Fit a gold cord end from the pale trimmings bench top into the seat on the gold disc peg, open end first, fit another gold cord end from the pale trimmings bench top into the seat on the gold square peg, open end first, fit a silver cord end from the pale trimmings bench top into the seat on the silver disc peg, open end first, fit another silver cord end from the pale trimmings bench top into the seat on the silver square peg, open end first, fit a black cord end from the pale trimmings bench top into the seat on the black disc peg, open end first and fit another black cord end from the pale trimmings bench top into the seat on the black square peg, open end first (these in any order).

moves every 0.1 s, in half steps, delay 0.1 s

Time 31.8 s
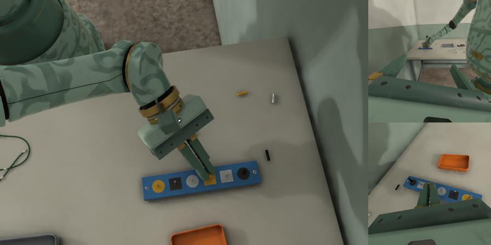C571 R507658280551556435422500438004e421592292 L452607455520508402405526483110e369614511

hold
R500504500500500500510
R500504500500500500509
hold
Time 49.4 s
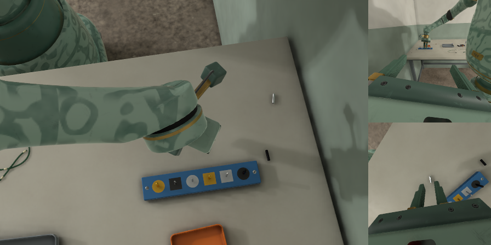C571 R499657300512595528591501458024e429571284 L452607455520508402405526483110e369614511

R502502497538502478500
R501504498522502486500
R500504500512500494500
R499504502
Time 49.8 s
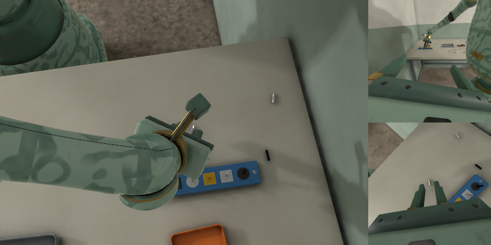C571 R499657299525583549590499457024e425573283 L452607455520508402405526483110e369614511

hold
hold
hold
R504516508500502500500
R507530515
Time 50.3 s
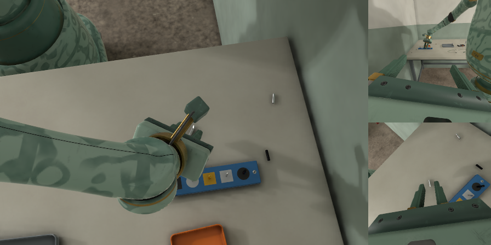C571 R499658299525583551590499457024e425575284 L452607455520508402405526483110e369614511

R504532515e511522513
R503524510
R500516503
R500510500
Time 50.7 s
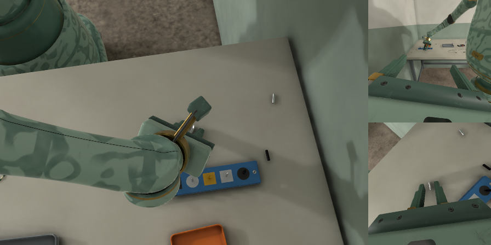C571 R500663302525583551590500456024e426579286 L452607455520508402405526483110e369614511

hold
hold
hold
R498502499499502502476
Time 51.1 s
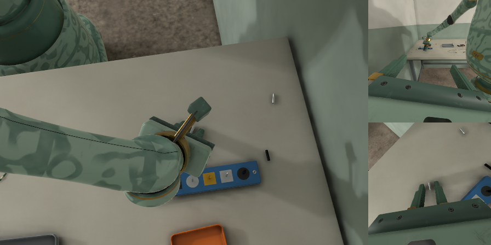C571 R500664302525582551590499456024e427581287 L452607455520508402405526483110e369614511

hold
hold
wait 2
R500502500
hold
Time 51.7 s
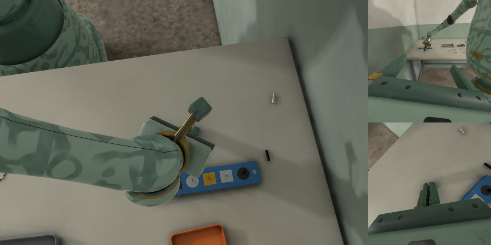C571 R500664302525583550589500455004e427580287 L452607455520508402405526483110e369614511

hold
R500496500
R498488499
R499470494494496501500
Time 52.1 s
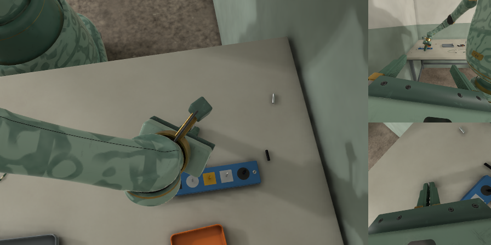C571 R500664302525583550590500455004e427580287 L452607455520508402405526483110e369614511

R498456489486490505500
R499450474470476511500
R498450462453464513500
R498456454439454510500
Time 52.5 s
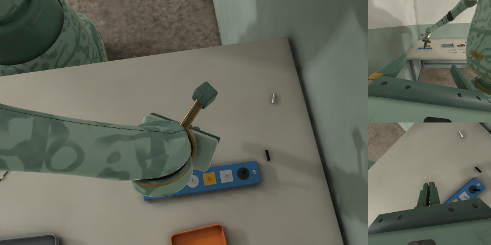C571 R500655298516591539594498467004e428572284 L452607455520508402405526483110e369614511

R498466452430450504500
R498476454425450498500
R498482459421452493500
R498490462418456490500
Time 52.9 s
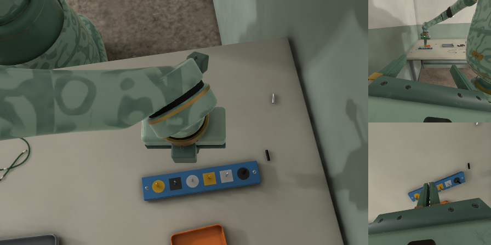C571 R500649289509599494600491504004e430565283 L452607455520508402405526483110e369614511

R500494466417460489500
R502500470418468487500
R502506474422476485500
R500514480433486486500
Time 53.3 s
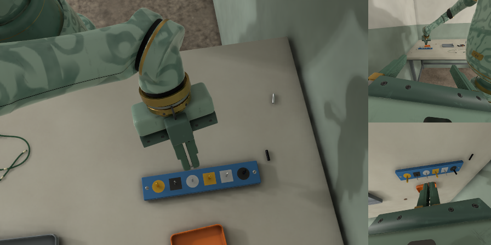C571 R500648282524580445594495534004e430567283 L452607455520508402405526483110e369614511

R499518487447492489500
R500518493469496492500
R500514497485498497500
R497510498
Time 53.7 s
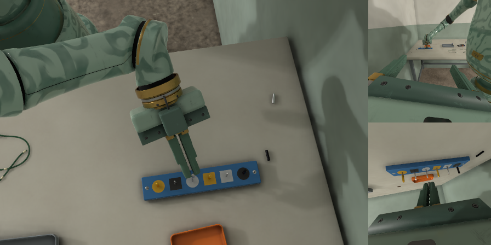C571 R500652279533557425592499540004e431580288 L452607455520508402405526483110e369614511

R497506500
hold
hold
hold
R500504500
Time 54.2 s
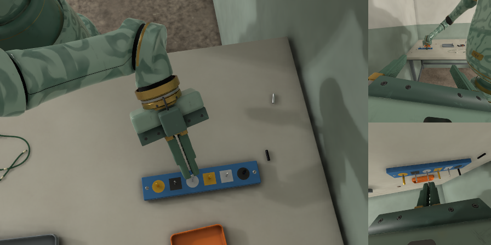C571 R500653279533556424592500540004e431581289 L452607455520508402405526483110e369614511

R501506498
R500508500
R498508499
R497508500
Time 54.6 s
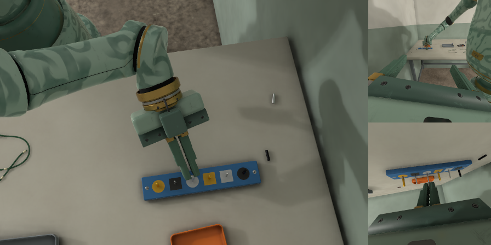C571 R500654279533556424592500540004e431582290 L452607455520508402405526483110e369614511

R500508500
hold
hold
hold
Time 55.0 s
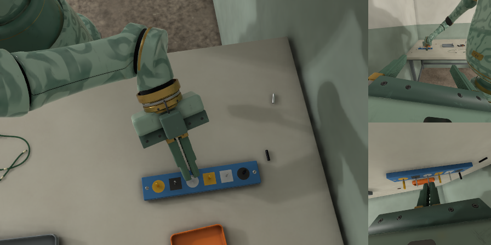C571 R500656279533556424592500540004e431583290 L452607455520508402405526483110e369614511

hold
R498506499
R498512499
R499516502
R499514502
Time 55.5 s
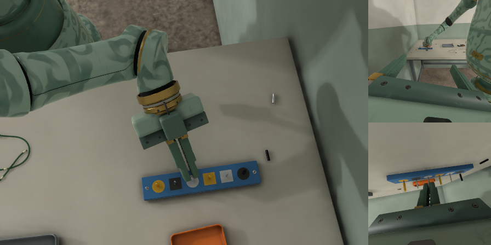C571 R500657279533556424592500540004e431584291 L452607455520508402405526483110e369614511

R500510500
R500508500
hold
hold
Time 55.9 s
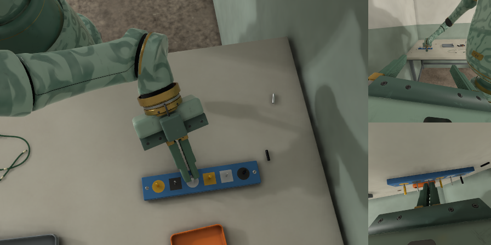C571 R500659279533556424592500540004e431585292 L451607455520508402405526483110e369614511

hold
R499504502502500501510
R499504502502500501509
hold
hold
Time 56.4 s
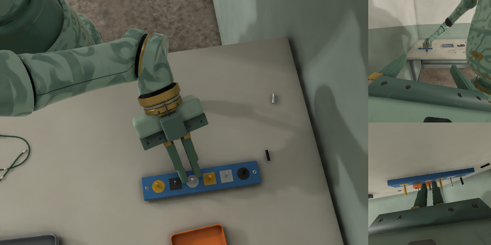C571 R500660279533556424592500540013e431586292 L452607455520508402405526483110e369614511

R499492502
R496482505
R495468511
R492456519
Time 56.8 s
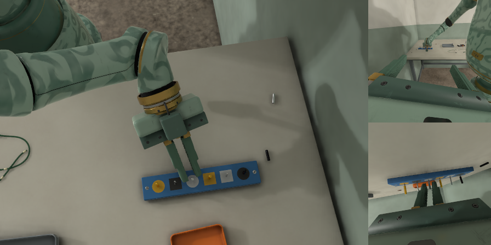C571 R500658279533556424592500540013e431585291 L452607455520508402405526483110e369614511

R492462519
R496478509
hold
hold
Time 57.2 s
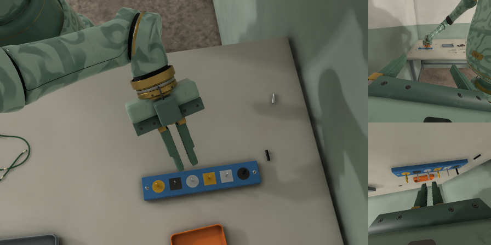C571 R498651283533556424592500540013e430581289 L452607455520508402405526483110e369614511

hold
R509486509503494502523
R522472521507486507500
R544470539512470514500
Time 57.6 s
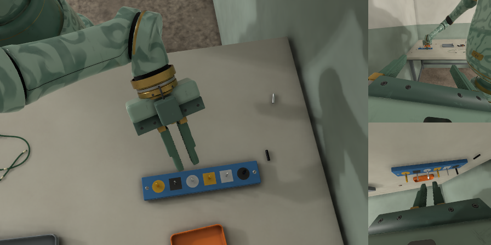C571 R499650283534557425591500541031e430581289 L452607455520508402405526483110e369614511

R561482556515458521500
R574494568518448523500
R581506576521440522500
R584514578519436518500
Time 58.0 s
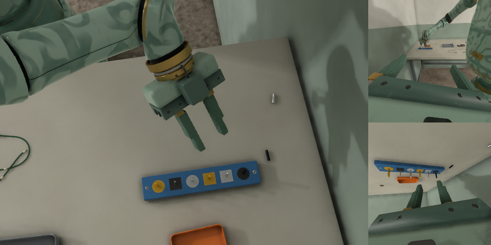C571 R510646294543569442576507565036e433577288 L452607455520508402405526483110e369614511

R584520578517436515500
R579526575516438512500
R574530565514442508500
R560532551510454503500
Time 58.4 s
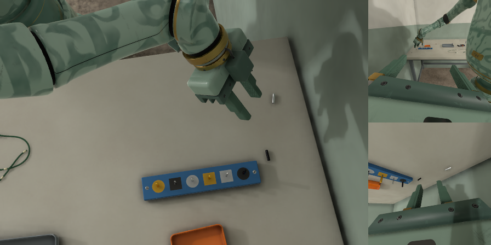C571 R528650310553580472540505591036e439579293 L452607455520508402405526483110e369614511

R546532536507468500500
R528524520506482499500
R513516509503492500500
R503510502
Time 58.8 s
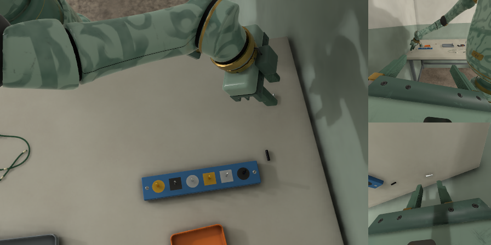C571 R538656318557582491516500599036e444583299 L452607455520508402405526483110e369614511

hold
hold
hold
R507514497500498500500
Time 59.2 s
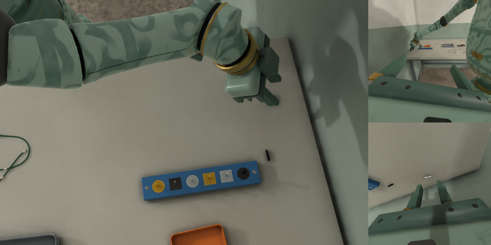C571 R538658318557582491515500599036e445584300 L452607455520508402405526483110e369614511

R514530495
R514532498500498500500
R508522499
R503514500
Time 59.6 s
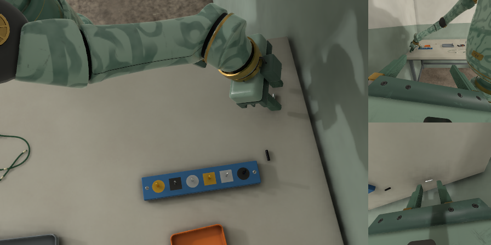C571 R540663317557582492514500599036e446587303 L452607455520508402405526483110e369614511

R500508500
R499504502
R499504502500500500464
hold
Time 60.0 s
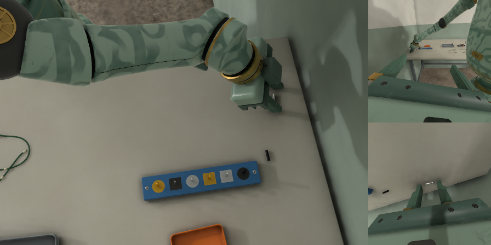C571 R541664317557582492514500599037e447588304 L452607455520508402405526483110e369614511

hold
hold
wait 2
R500498500
R498490499
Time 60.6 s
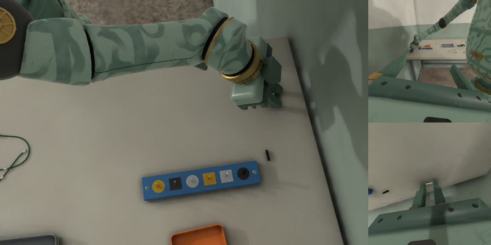C571 R541664318557582492514500599020e447588304 L452607455520508402405526483110e369614511

R495476494502508501500
R487466491502520501500
R474468481502540504500
R464478474501556506500
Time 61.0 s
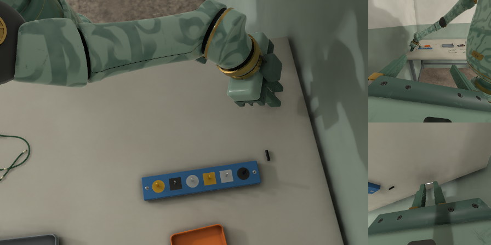C571 R539659316555582487524499597020e446586302 L452607455520508402405526483110e369614511

R459490468498566503500
R459502468497568500500
R466514473497558498500
R474522481497542498500
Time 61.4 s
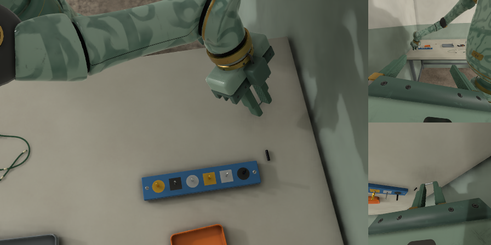C571 R531658310543583465564499577020e445587302 L452607455520508402405526483110e369614511

R484522488497524498500
R494516495498510499500
R498514499
R499514502
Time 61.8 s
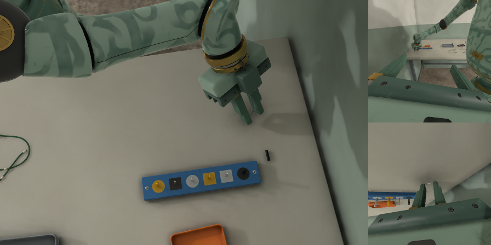C571 R528662307538582457575500566020e445590305 L452607455520508402405526483110e369614511

R500512500
R498508499
hold
hold
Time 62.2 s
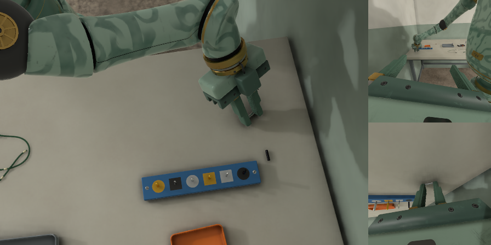C571 R528664308538582457575500566020e445591306 L452607455520508402405526483110e369614511

R500502500
hold
R500502500500502500517
hold
R500500500
hold
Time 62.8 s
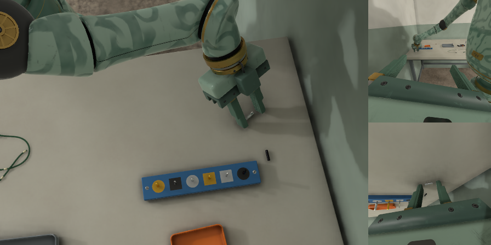C571 R528664308538582457575500566037e446592307 L452607455520508402405526483110e369614511

R501498498
R501486498
R500476500
R497480500
hold
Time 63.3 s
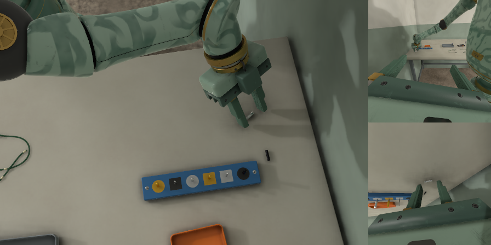C571 R528662308538582457575500566037e445591305 L452607455520508402405526483110e369614511

R500498500
hold
hold
hold
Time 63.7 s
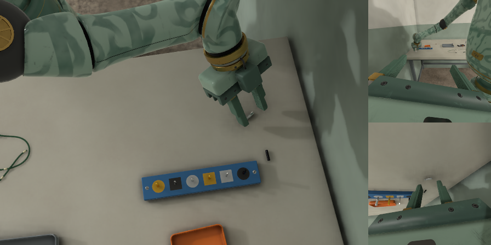C571 R528661308538582457575500566037e445590305 L452607455520508402405526483110e369614511

R498484499509506494488
R497468498521516488500
R494462495540530479500
R492470497555540475500
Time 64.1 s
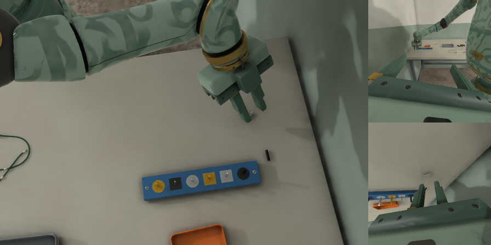C571 R528657308539584462580489559025e444588302 L452607455520508402405526483110e369614511

R491478496566550474500
R491484496572556478500
R492488497576558483500
R492492497577558489500
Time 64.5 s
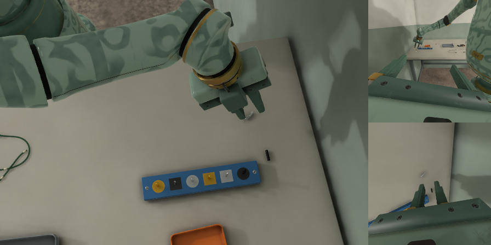C571 R526652307545589489589457514025e437582293 L452607455520508402405526483110e369614511

R492498497580558496500
R492502497579556503500
R494506498576554508500
R496510499571550512500
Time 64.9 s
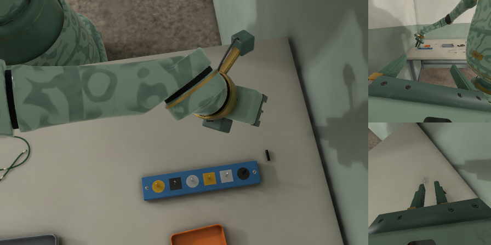C571 R525652306547586519582465454025e432579289 L452607455520508402405526483110e369614511

R499516502559540513500
R500520503545528513500
R501518506526516509500
R501514506512506504500
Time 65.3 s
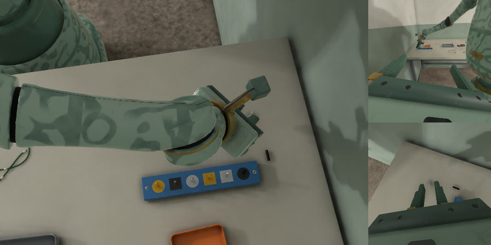C571 R524656306547579539567496426025e432585291 L452607455520508402405526483110e369614511

R502508504504502501500
R500504500
R500502500
hold
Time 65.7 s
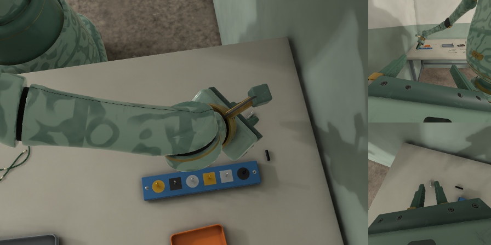C571 R525658307547578541566500425025e433587294 L452607455520508402405526483110e369614511

hold
hold
R506514505
R513528512
R513530512
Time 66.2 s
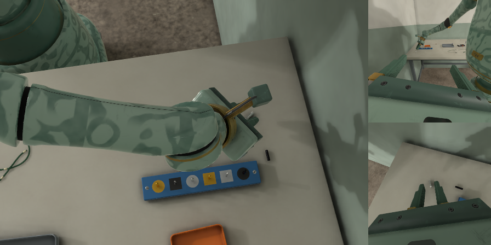C571 R525659307547578541566499425025e433588295 L452607455520508402405526483110e369614511

R508522506
R500514503
R499510502
hold
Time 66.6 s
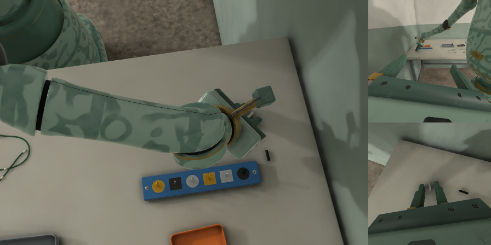C571 R527664309547578541566499425025e436592299 L452607455520508402405526483110e369614511

R500504500500502500476
hold
hold
hold
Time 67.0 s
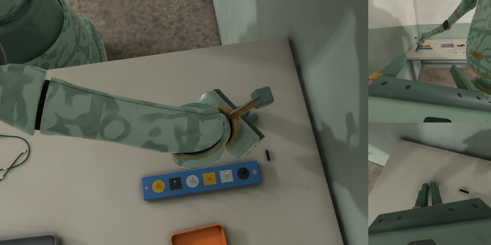C571 R527664309548578540565499424005e436592299 L451607455520508402405526483110e369614511

hold
hold
R500496500
R498488499497498500500
R497472493488496496500
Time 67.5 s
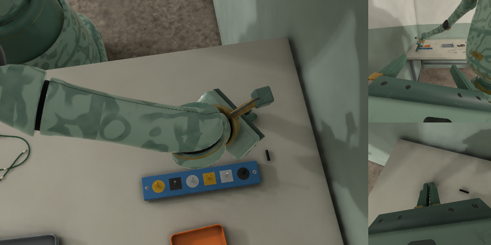C571 R527664309547578540565499424004e436592299 L452607455520508402405526483110e369614511

R493460485475490494500
R486454475454482492500
R483456465435474490500
R479462460421466493500
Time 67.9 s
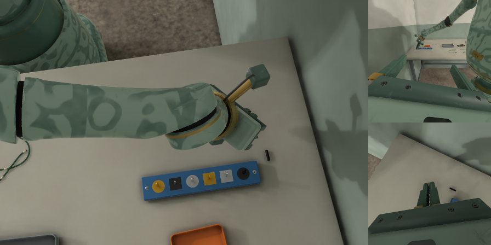C571 R525656305549584524571478434004e432584292 L452607455520508402405526483110e369614511

R478468455415460498500
R478474452412460506500
R479478450409460513500
R479482450409462523500
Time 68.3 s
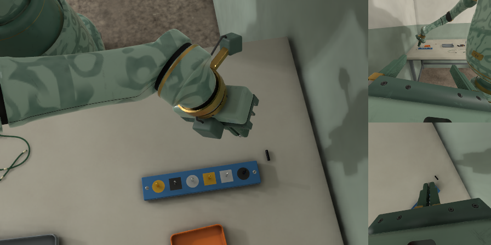C571 R521650296547587485584450480004e431574286 L452607455520508402405526483110e369614511

R481486452412464530500
R481494454417468536500
R482502457425474539500
R483512465439480537500
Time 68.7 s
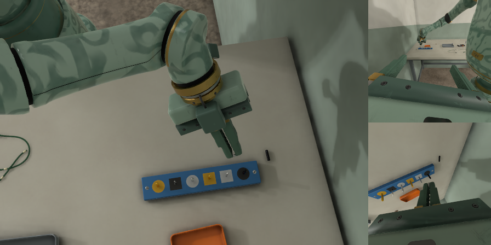C571 R517648286539574446592472528004e434577289 L452607455520508402405526483110e369614511

R487520473453486530500
R492520484472494519500
R496516495489498509500
R498510499
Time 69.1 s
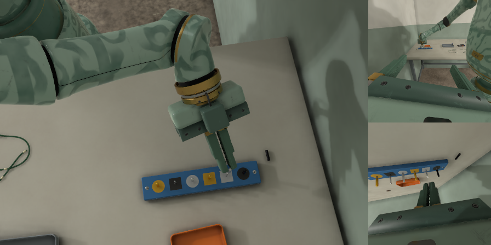C571 R515651281532563429592499540004e437585295 L452607455520508402405526483110e369614511

R498506499499500502500
hold
hold
hold
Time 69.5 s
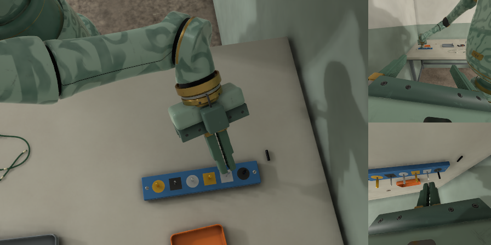C571 R515653281531562428592500540004e438586296 L452607455520508402405526483110e369614511

R500504500
R500508500
R500508500
R498508499
R497508500
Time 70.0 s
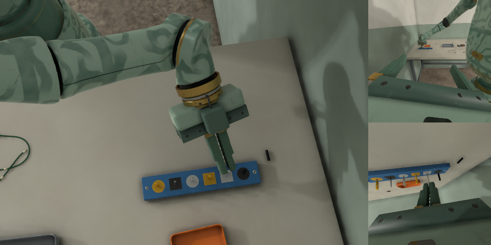C571 R515654281531562428592500540004e438587297 L452607455520508402405526483110e369614511

R499508502
hold
hold
hold
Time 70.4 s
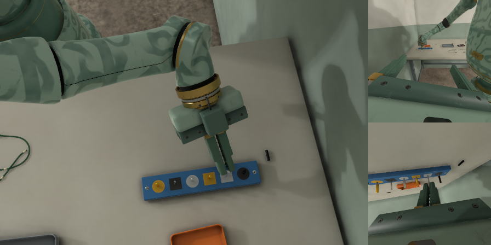C571 R515656281531562428592500540004e438587297 L452607455520508402405526483110e369614511

R498506499
R498512499
R500516500
R500512500
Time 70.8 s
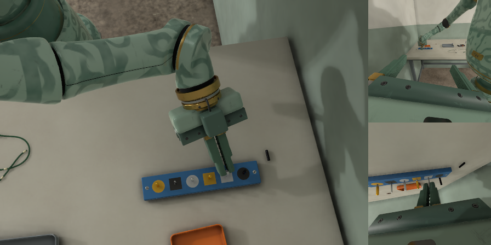C571 R515657281531562428592500540004e438588298 L452607455520508402405526483110e369614511

R500510500
R499508502
hold
hold
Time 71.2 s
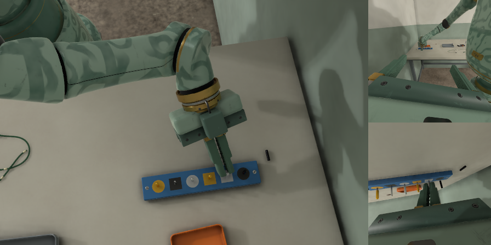C571 R515659281531562428592500540004e439589299 L452607455520508402405526483110e369614511

R500502500502500501510
R500502500502500501509
R500502500
hold
